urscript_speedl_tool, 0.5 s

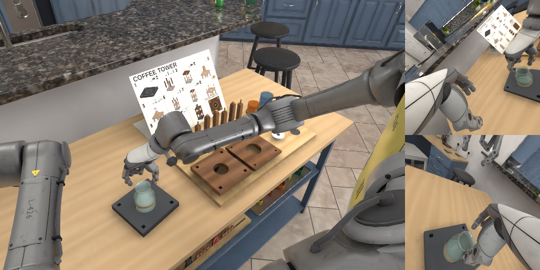R -174 703 590, -1 100 -1, -100 -1 -4, 37, tips 13 13 134, 16 86 136, 7 47 73, -11 45 64. L -347 574 450, 0 100 0, 28 0 -96, 60, tips 12 -13 134, 26 -89 135, 7 -89 135, -11 -44 71. Base. Camera 836, 2 65 76, 100 -2 0

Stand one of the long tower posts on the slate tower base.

speedl(in_tool([-0.070, -0.034, -0.115, 0.00, -0.01, 0.25]), a=5) # right
rq_move(209) # right
set_thumb([0.005, 0.026, 0.001]) # right
set_index([0.000, -0.022, 0.000]) # right
set_middle([0.000, 0.001, 0.009]) # right
set_ring([0.000, -0.004, 0.012]) # right
speedl(in_tool([0.000, 0.000, 0.000, 0.00, 0.00, 0.00]), a=5) # left
rq_move(107) # left
set_thumb([0.000, 0.000, 0.000]) # left
set_index([0.000, 0.000, 0.000]) # left
set_middle([0.000, 0.000, 0.000]) # left
set_ring([0.000, 0.000, 0.000]) # left
set_base([0.000, 0.000, 0.000])
